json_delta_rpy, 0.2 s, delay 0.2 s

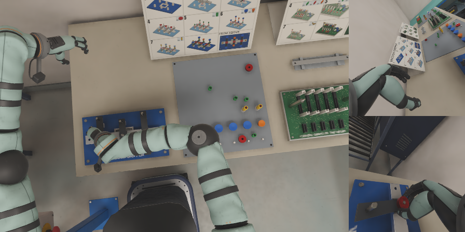R 438 139 59, -1 -1 -100, 75 66 -1, 21, tips 12 23 104, 20 58 105, 5 56 104. L 662 123 296, 0 0 -100, -49 87 0, 50, tips 13 -8 105, 20 -71 106, 5 -71 106. Base. Camera 308 -125 1042, 17 -2 -99, -15 -99 0

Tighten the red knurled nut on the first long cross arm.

{"right": {"position": {"x": -0.3, "y": 0.5, "z": 0.9}, "rotation": {"roll": -0.2, "pitch": -0.1, "yaw": -23.4}, "grip": 0.08}, "left": {"position": {"x": -0.1, "y": 0.6, "z": -0.1}}}
